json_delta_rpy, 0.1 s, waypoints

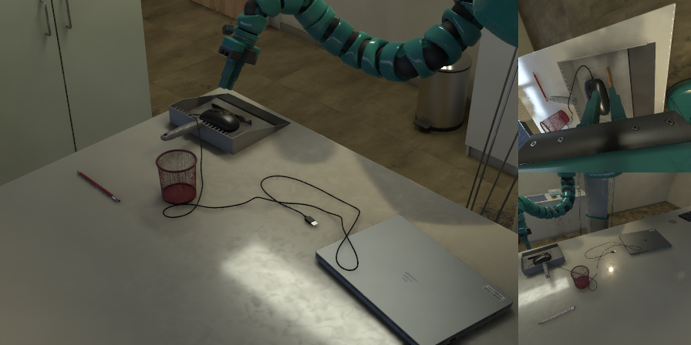R 759 -143 78, 38 34 -86, -56 -65 -51, 17. Camera 611 1840 1136, 3 -83 -56, -100 -2 -1

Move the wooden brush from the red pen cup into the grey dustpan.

{"arm": {"position": {"x": -22.9, "y": 4.7, "z": 14.2}, "rotation": {"roll": -0.4, "pitch": 0.8, "yaw": 0.4}}}
